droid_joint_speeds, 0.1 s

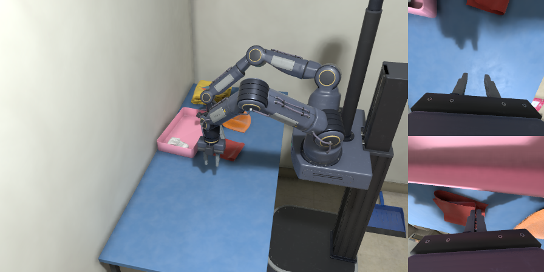R joints 8 80 10 54 -13 71 8, 525 -109 30, -42 30 -86, -7 -95 -30, 2. L joints 14 51 18 95 -50 46 -53, 500 197 121, 0 0 -100, -100 -1 0, 38. Torso joints 591. Base. Camera 178 1335 1159, 24 -76 -60, -96 -27 -3

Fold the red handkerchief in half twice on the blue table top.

[0.00, 0.05, -0.01, -0.06, 0.00, 0.00, -0.01, 0.95, 0.00, 0.00, 0.00, 0.00, 0.00, 0.00, 0.00, 0.65, 0.000, 0.000, 0.000, 0.00]
